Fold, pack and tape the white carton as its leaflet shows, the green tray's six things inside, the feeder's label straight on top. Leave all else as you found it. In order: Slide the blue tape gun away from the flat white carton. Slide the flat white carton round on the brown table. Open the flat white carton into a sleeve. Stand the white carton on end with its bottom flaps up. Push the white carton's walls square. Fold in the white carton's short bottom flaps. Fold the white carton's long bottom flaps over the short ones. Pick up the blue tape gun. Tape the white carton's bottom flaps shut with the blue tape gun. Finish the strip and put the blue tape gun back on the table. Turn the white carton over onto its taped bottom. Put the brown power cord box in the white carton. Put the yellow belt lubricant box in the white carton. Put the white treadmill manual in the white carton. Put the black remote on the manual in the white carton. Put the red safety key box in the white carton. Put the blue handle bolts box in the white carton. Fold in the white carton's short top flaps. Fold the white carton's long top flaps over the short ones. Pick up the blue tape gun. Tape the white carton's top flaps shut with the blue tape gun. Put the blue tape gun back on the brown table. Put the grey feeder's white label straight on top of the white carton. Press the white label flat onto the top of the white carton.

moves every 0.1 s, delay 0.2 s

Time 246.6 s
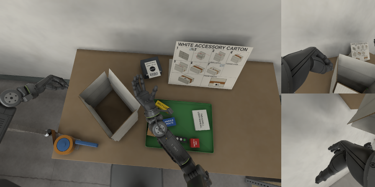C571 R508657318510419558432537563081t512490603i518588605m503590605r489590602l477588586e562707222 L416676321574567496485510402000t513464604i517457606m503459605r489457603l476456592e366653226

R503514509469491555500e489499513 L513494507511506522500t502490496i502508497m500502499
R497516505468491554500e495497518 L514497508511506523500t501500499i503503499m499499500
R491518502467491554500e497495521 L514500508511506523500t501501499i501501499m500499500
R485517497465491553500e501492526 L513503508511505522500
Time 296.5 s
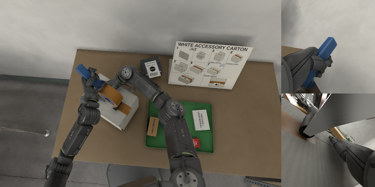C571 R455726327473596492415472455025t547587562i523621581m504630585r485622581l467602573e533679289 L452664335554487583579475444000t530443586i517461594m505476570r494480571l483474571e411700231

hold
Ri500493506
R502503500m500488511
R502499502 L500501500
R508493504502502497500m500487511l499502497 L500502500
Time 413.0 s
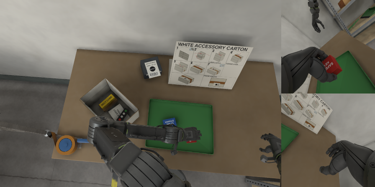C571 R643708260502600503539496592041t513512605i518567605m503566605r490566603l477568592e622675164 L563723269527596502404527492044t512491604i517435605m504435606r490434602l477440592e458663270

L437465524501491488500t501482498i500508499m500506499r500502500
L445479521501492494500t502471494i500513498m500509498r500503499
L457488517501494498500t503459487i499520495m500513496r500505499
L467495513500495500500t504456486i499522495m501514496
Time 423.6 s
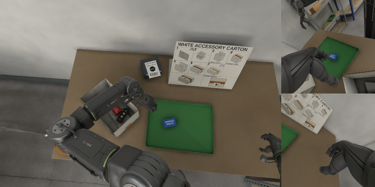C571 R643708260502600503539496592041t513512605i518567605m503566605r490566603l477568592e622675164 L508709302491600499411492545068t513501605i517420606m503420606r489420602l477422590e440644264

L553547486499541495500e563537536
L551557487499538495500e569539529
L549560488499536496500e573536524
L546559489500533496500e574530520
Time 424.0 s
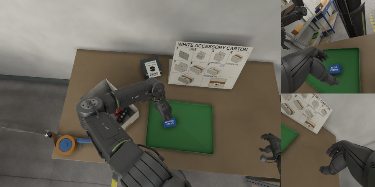C571 R643708260502600503539496592041t513512605i518567605m503566605r490566603l477568592e622675164 L527721297496600500443498582068t513501605i517420606m503420606r489420602l477422590e456649283

L538548492501527497500e564521515
L528536494501520498500e550513510
L516521496e531506506
L508510497501506499500
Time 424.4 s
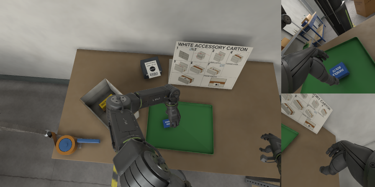C571 R643708260502600503539496592041t513512605i518567605m503566605r490566603l477568592e621675164 L541739294499600499473501596068t513501605i517420606m503420606r489420602l477422590e478659289

L502503498
hold
hold
hold
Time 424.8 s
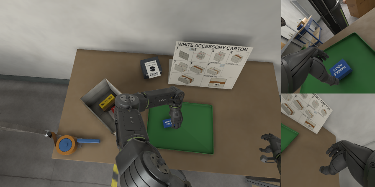C571 R643708260502600503539496592041t513512605i518567605m503566605r490566603l477568592e621675163 L544743294500600500481500598068t513501605i517420606m503420606r489420602l477422590e486661291

L500506499
L499514498e510502501
L499525497e516507498
L499534498
L500536498
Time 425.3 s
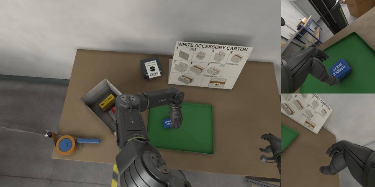C571 R643708260502600503539496592041t513512605i518567605m503566605r490566603l477568592e621674163 L544745294500600500481500598068t513501605i517420606m503420606r489420602l477422590e487661291

L499534498
L499526498
L499519498
hold
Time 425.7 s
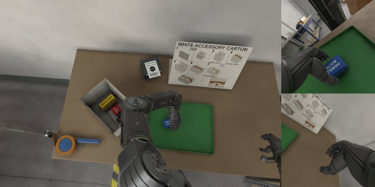C571 R643708260502600503539496592041t513512605i518567605m503566605r490566603l477568592e621674163 L544756293500600499481501598068t513501605i517420606m503420606r489420602l477422590e493665288

hold
hold
hold
hold
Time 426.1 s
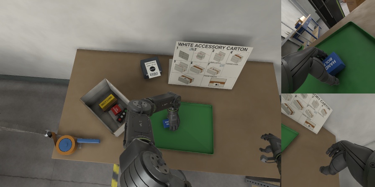C571 R643708260502600503539496592041t513512605i518567605m503566605r490566603l477568592e621674163 L544761293500600500481500598068t513501605i517420606m503420606r489420602l477422590e497667287

Lt500495500i500503500m500505500r500506500l500506501
Lt500490500i500509500m500510500r500511500l500512501
Lt500489500i500510500m500511500r500512500l499512501
Lt500489500i500509500m500512500r500512500
Lt500491500i500509500m500505500r500505500l499494499
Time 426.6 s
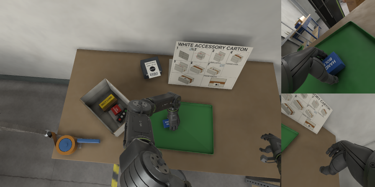C571 R643708260502600503539496592041t513512605i518567605m503566605r490566603l477568592e621674163 L544761293500600500481500598056t513495605i517426606m503427606r489427602l478431593e497667287

Lt500502500i500503500m500506500r500504500l500492500
Lt500501499i500500499m500502499r500501500l500496500
Lt501483497i500507498m500506498r500502500
Lt502464490i500517496m500508497r501505499l500501500
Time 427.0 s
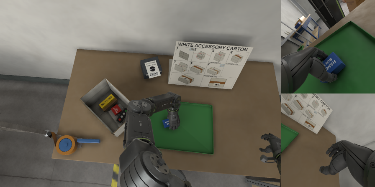C571 R643708260502600503539496592041t513512605i518567605m503566605r490566603l477568592e621674163 L544761293500600500481500598046t513492605i517433606m503434606r489434602l476427592e497667287

Lt504454483i500523494m500512496r501506499l500501500
Lt503457484i500523495r501507499l500502500
L500499499t503456483i500526494m501516496
Lt503457483i500525494
Lt502461486i499523495m501514497l500501500
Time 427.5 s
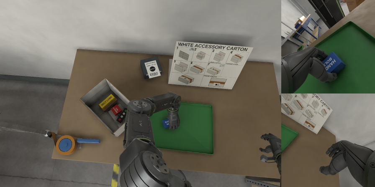C571 R643708260502600503539496592041t513512605i518567605m503566605r490566603l477568592e621674163 L544761293500600500481500598042t514488604i517433605m503434605r490435602l477430592e497667287

Lt501466490i499518496m500512497r500505499
Lt500473494i499514498m500510498r500504499
Lt500479496i500512498m500508498
L500496499t499484498i500509499m500507499r500503499
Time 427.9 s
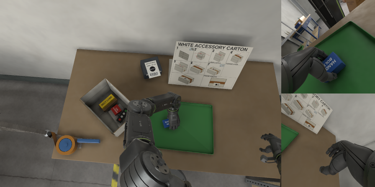C571 R643708260502600503539496592041t513512605i518567605m503566605r490566603l477568592e621674163 L544761293500600500481500598042t514489604i517434605m504434606r490435602l477432592e497667287

L500489499t499486498i500508499m500506499r500502500
L499476499t499481497i500510499m500507499
L498460500499499500500t500471494i500514498m500508498r500503500
L493446501498496499500t502461488i500520496m500512497r500505499l500501500
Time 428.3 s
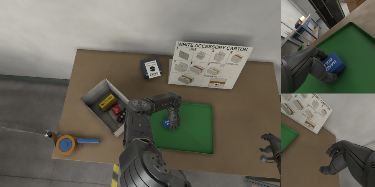C571 R643708260502600503539496592041t513512605i518567605m503566605r490566603l477568592e621674163 L544759293500600500481500598043t513490605i517434605m503435606r489435602l477432592e496667287

L487436503495492498500t503459485i500522494m501513496r500506499
L478430505491486497500m501514496
L470427507487480496500t503461487i499522495l500501500
L464425508484476495500t502464489i499520496m500513497
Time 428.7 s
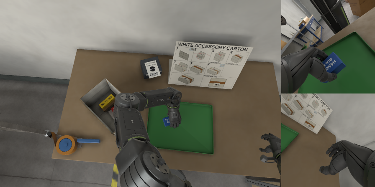C571 R643708260502600503539496592041t513512605i518567605m503566605r490566603l477568592e621674163 L542743294501600498476502597042t513489605i518434605m504435606r489435602l477432592e485660291

L460425510483473494500t501469491i499517496m500511497r500505499
L455429510484470494500t500475495i500513498m500509498r500503499
L449437511486465495500t500481497i500510499m500508499
L442450512490459497500t499485498i500508499m500506499r501502500
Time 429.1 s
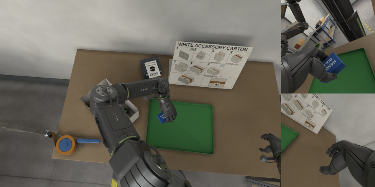C571 R643708260502600503539496592041t513512605i518567605m503566605r490566603l477568592e621674163 L531720296509598484453519586042t513489605i517434605m503435606r489435602l477433592e466646293

L434465514494453500500t499487498i500507499l500499500
L427478517498447504500t500484498
L420488520501443508500t501477496i500511498m501507498r500503499
L415495522503441513500t502465491i499517497m501511497r500504499e495437488
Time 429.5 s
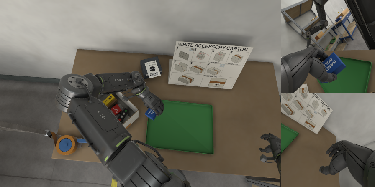C571 R643708260502600503539496592041t513512605i518567605m503566605r490566603l477568592e622674163 L513705299522595479422530555043t512491605i518434605m503435606r490435602l477433592e450619292

L412500521503441518500t503458486i499521495m500513496r500506499l500501500
L413503519502442520500r500505499
L417504517500444521500t503460486
L428504514499450519500t503463488i500520495
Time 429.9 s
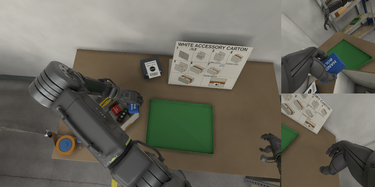C571 R643708260502600503539496592041t513512605i518567605m503566605r490566603l477568592e622674163 L489703307518598494402518498042t513489605i517435605m503435606r489436602l477433592e448597289

L443503510499461515500t502468491i500517496m501511497
L462502506500473511500t501474494i500514498m501509498r500503500
L479501502t499479496i500511498m501507498r500502500
Lt499483498i500508499m501506499
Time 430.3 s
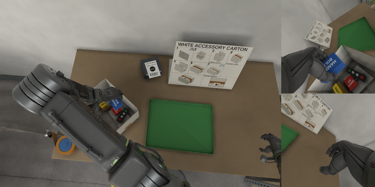C571 R643708260502600503539496592041t513512605i518567605m503566605r490566603l477568592e622674164 L466704312501600498414500449042t514489605i517434605m503435606r489436602l477433592e446590284

Lt498486498i500508499l500499500
Lt499484498
Lt500476495i500511498m500508498
Lt502466491i500517497m500511497r501504499
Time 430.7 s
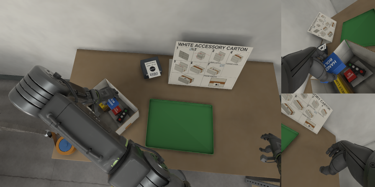C571 R643708260502600503539496592041t513512605i518567605m503566605r490566603l477568592e622674164 L463705312497600498419497442043t513490605i517434605m504435606r489435602l477433592e445589282

L500492499t503459486i500521495m500513496r501505499l500501500
L500479499t503459486i500522495r501506499
L500462499t502460487i500521495
L500447499t502464489i500520496r500505499
L500441498t501469491i500517496m500511497r500504499
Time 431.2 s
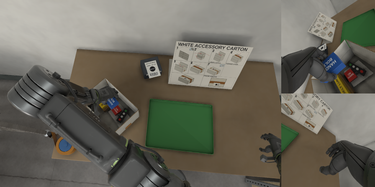C571 R643708260502600503539496592041t513512605i518567605m503566605r490566603l477568592e622674164 L462703312497600498419497442042t513489605i517434605m503435606r490435602l477433592e445587282

L501443498t500475495i499513498m500509498r500503500
L501456498t500480496i499510498m500507498r500502500
L501473499t500483498i500508499
Lt499485498m501506499l500499500
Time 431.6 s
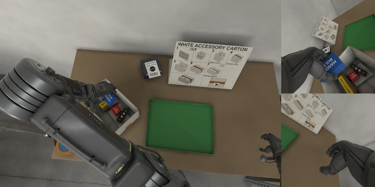C571 R643708260502600503539496592041t513512605i518567605m503566605r490566603l477568592e622674164 L462686312497600498419497442042t513490605i518434605m503435606r490435602l477433592e450572278

Lt500481497i500510499m501507499
Lt501472494i500514498m501509498r500504499l501500500
Lt503462488i499519495m500512496r500505499
L500498498t503460487i499520495m500513496l500501500
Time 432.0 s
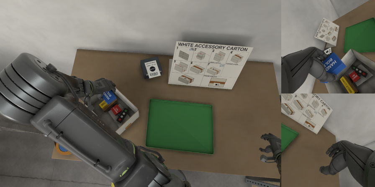C571 R643708260502600503539496592041t513512605i518567605m503566605r490566603l477568592e622674164 L462680312497600498419496442043t513490605i518434605m504435606r489435602l477433592e453567276

Lt503461487
Lt502463489
L500498498t502466490i501518496m500511497
Lt501470492i501516497m500510497
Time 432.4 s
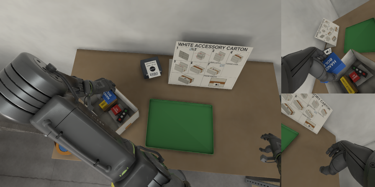C571 R643708260502600503539496592041t513512605i518567605m503566605r490566603l477568592e622674164 L462680312497600498419497442042t513489605i517434605m503435606r489436602l477433592e453567276

Lt500475495i500513498m500508498r501503500
Lt499479496i500511498
L500499498t499481497i500509499m501507499r500502500l500499500
Lt499483498m501506499
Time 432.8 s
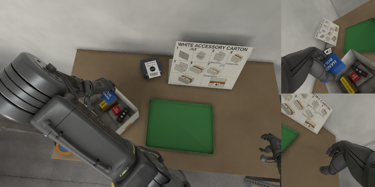C571 R643708260502600503539496592041t513512605i518567605m503566605r490566603l477568592e622674164 L462680312497600498419497442042t513490605i517434605m503435606r489436602l477434592e453567276

Lt500480497i500510499m501507499r500503499
Lt501472493i500514497m500509497r500504499
L504502500500501500500t502464490i499518496m500511497r500505499
L513509503500504500500t503462488i499519495m500512496
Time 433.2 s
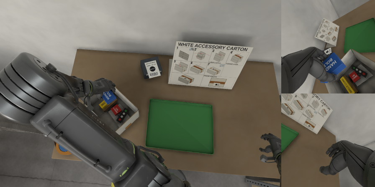C571 R643708260502600503539496592041t513512605i518567605m503566605r490566603l477568592e622674164 L462680312497600498419497442043t512490605i518434605m504435606r489435602l477433592e453567276

L527520508501509501500t503461488l500501500e501518517
L545532512502514501500t502463489m500512497e501529526
L563542514502518501500t502466490i500518496m500511497e500540531
L579548513503520499500t501470492i501516497m500510497r501504499e498553533
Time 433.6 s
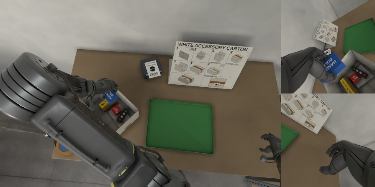C571 R643708260502600503539496592041t513512605i518567605m503566605r490566603l477568592e622674164 L466682313497600498417496445042t513489605i517434605m504435606r489436602l477433592e453569278

L592549509505520497500t500474494i501513498m501509498e497564531
L598545504506519495500t500477495i500512498m501508498r501503500e494572524
L598537500506516494500t500478496i500511498r500502500e494576517
L591526499506512494500t500479496i500510498m500507498l500499500e493576509
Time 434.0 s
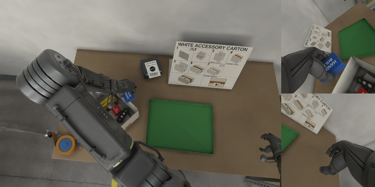C571 R643708260502600503539496592041t513512605i518567605m503566605r490566603l477568592e622674164 L488697318497600501407497463042t513490605i518434605m503435606r489436602l477434592e453584288

L579516501506507493500t500478496i500511498
L563507503505503494500t500474495i500513498m500509498r500503499e492568492
L547501506504501494500t501468492i499516497m500511498r500504499e492559487
L530498506503499496500t502464489i499519496m500512497r500505499e493548485
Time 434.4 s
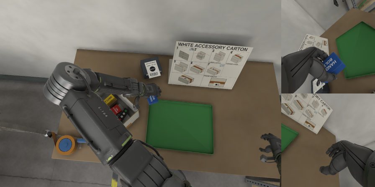C571 R643708260502600503539496592041t513512605i518567605m503566605r490566603l477568592e622675163 L517708319503600507403504477043t513490605i518434605m504435606r489435602l477433592e451607293

L518497505e494535486
L509497503t502465490i500518496e496522490
L504497501501499499500t501467491
Lt501469492i500517497m500511497r501504500
